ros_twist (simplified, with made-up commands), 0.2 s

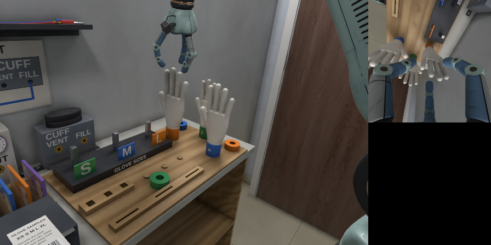R 511 -225 287, 13 -11 -98, 95 -27 16, 62, tips 0 -39 147, 33 19 146, -34 19 146. Camera 83 372 424, 50 -77 -40, -82 -57 7

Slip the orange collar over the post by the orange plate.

twist: {linear: {x: -0.176, y: -0.145, z: 0.019}, angular: {x: 0.00, y: 0.00, z: 0.00}}
gripper: {position: 0.062}
thumb: {thumb_x: 0.000, thumb_y: 0.000, thumb_z: 0.000}
index: {index_x: 0.000, index_y: 0.000, index_z: 0.000}
middle: {middle_x: 0.000, middle_y: 0.000, middle_z: 0.000}
